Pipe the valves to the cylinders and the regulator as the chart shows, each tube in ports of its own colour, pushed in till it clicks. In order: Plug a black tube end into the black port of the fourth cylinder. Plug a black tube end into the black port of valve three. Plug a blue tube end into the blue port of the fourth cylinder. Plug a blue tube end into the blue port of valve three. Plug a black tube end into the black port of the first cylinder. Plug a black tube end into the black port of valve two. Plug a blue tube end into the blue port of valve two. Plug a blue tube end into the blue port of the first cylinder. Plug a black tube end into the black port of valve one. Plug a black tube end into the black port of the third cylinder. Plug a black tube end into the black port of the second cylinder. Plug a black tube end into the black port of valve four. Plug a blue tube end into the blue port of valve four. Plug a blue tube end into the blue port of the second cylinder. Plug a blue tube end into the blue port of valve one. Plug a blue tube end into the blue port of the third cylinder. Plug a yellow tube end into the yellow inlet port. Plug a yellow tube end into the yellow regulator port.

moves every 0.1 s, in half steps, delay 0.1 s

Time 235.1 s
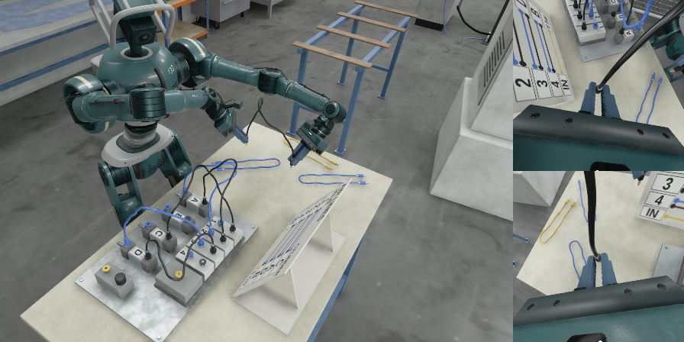C541 R502705519565576497496500400011e432632461 L539703488442577474459500591012e523667561

B501471422
B501473426
B501475431
B501477436
B501479441
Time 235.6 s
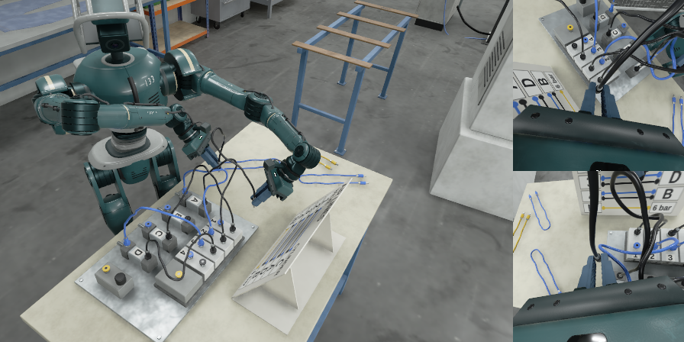C541 R479705484562576480469500405011e397632446 L507703444437577490485500599012e511667518

B501481448
B501484456
B501487464
B501490472
B501493480
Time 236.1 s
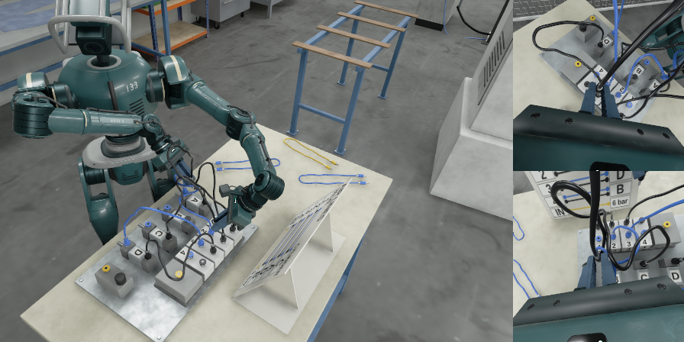C541 R462705467558576470455500411011e375632443 L483703423436577500501500600012e499667495

B501496489
hold
hold
hold
hold
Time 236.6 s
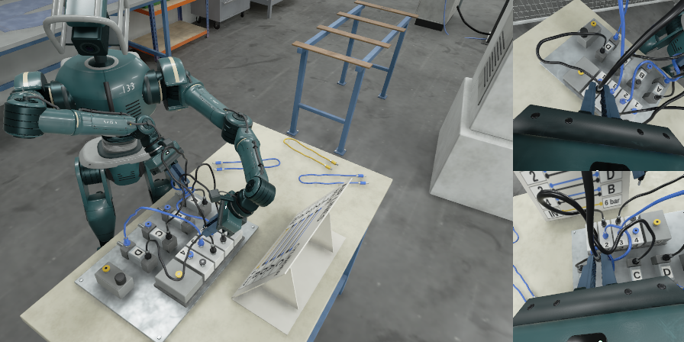C541 R460705465558576469453500412011e372632442 L480703421436577501502500600012e497667493

hold
R500500500
R496500502500502500500 L503500500500496500500
R483498505500504497500 L510498497500490503500
R475496506498506496500 L515496497501486506500
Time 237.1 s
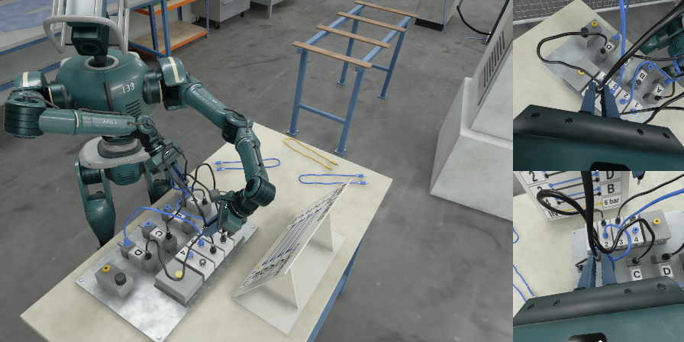C541 R458705466558575468452500412011e371632442 L481703420435576499499500600012e498667493

R474496507497508495500 L517496498501484506500
R481498505 L514498498500486503500
R490500503498504499500
hold
hold
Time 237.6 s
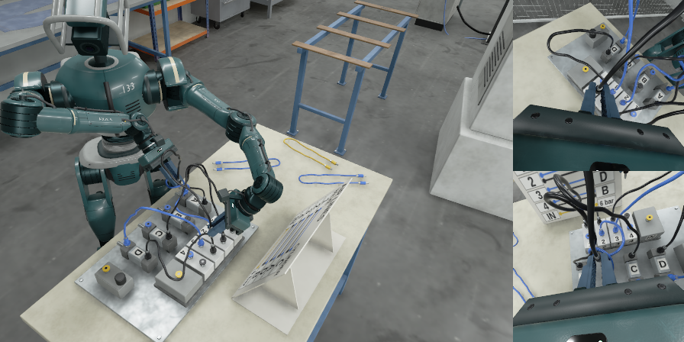C541 R454704467558573465448500415011e371632442 L484702420434575494490500600012e500668496

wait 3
R500502500 L502500501
hold
R500502500
hold
hold
R504514498 L496514499
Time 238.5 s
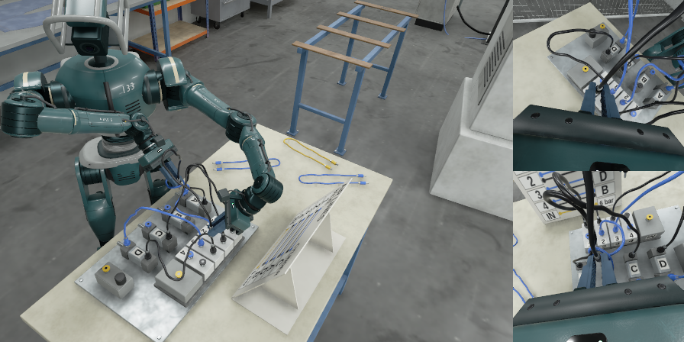C541 R454705467558573465448500415011e371632442 L484702420434575494490500600012e500668496

R511534493502500501500 L491532498
R517560488e524536499 L483560496
R522580485500500503500e530548498 L477578497
R521582486500500503500e530554498 L478580498499500502500
R516572490e521552496 L483570499
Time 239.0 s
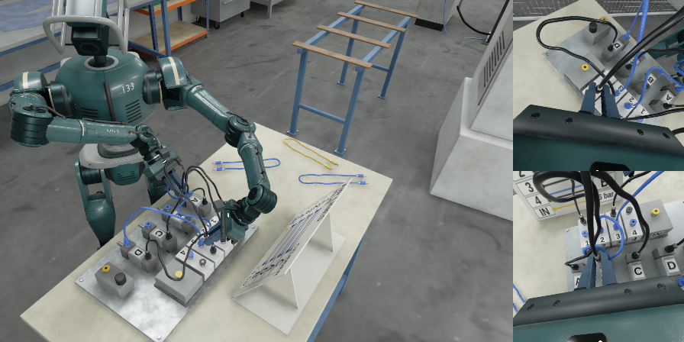C541 R458719464557574465448500415011e377642441 L480716419434575494491500600012e500676496

R511552493e516538500 L487552500
R507534495e508526499 L493534499
R504516498e506508502 L497516500
Re502500501
L500500500
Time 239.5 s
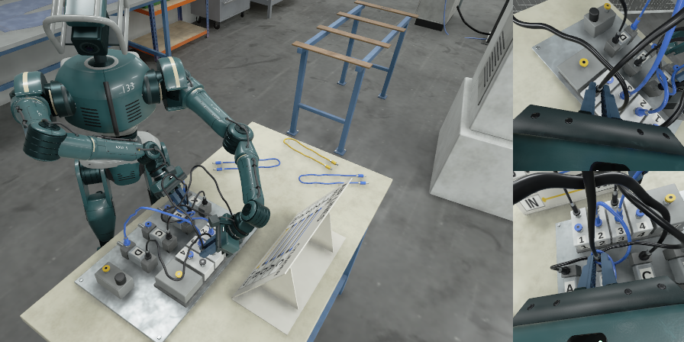C541 R460729463557575465448500415011e380648441 L477727419433574493490500600012e499680496

hold
R500500500
hold
hold
R497510500502500501500 L498506499502500501500
